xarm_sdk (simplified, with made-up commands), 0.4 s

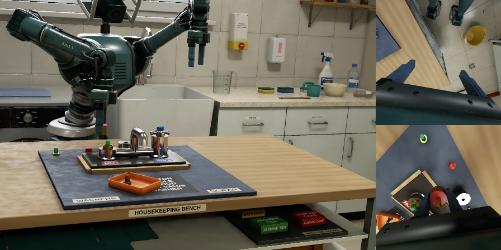R 290 -531 104, 0 1 -100, -29 96 1, 37. L 417 -9 277, 0 0 -100, 0 100 0, 110. Base. Camera 1015 -1974 458, -29 93 -20, 95 31 6
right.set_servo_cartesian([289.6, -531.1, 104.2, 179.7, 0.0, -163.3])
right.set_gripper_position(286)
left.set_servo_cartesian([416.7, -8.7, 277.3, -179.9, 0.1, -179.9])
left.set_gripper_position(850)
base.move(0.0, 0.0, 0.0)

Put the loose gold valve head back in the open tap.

right.set_servo_cartesian([323.5, -571.2, 130.3, 179.9, 0.2, -112.6])
right.set_gripper_position(214)
left.set_servo_cartesian([416.8, -8.6, 277.1, -180.0, 0.0, -179.9])
base.move(-0.1, 0.2, 0.0)
